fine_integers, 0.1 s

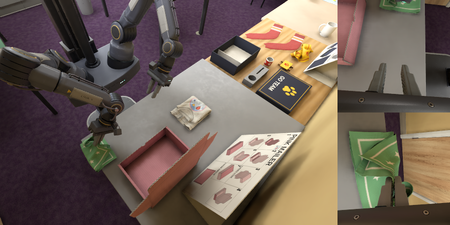R 434 -255 77, 0 -64 -77, -1 -77 64, 3. L 450 65 179, 0 -58 -81, -100 0 0, 26. Base. Camera 889 -253 832, -39 39 -83, 69 73 2
43435,-25513,7655,24458,-83,-5,338,45030,6469,17895,18638,-18641,6006,2581,0,0,0

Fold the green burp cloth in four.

43418,-24810,6813,23496,-88,18,602,45028,6457,17897,18636,-18641,6002,2581,0,1,0
